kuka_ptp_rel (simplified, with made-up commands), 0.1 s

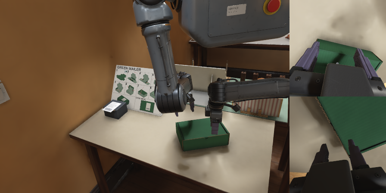R joints -28 0 -50 98 63 -64 -87, 137 -19 908, 4 0 -100, 96 -29 4, 47. L joints -16 -4 -23 95 21 -72 6, 322 78 905, 11 -10 -99, 9 -99 11, 81. Torso joints 691. Base. Camera -652 327 1565, 88 -4 -48, -10 -99 -11

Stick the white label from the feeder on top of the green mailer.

R: PTP_REL {A1 -0.71, A2 -0.51, A3 0.65, A4 0.48, A5 1.29, A6 0.34, A7 1.34}
R: GRIP(44.2)
L: PTP_REL {A1 -2.65, A2 -1.47, A3 3.83, A4 1.78, A5 -4.29, A6 2.55, A7 1.42}
L: GRIP(78.2)
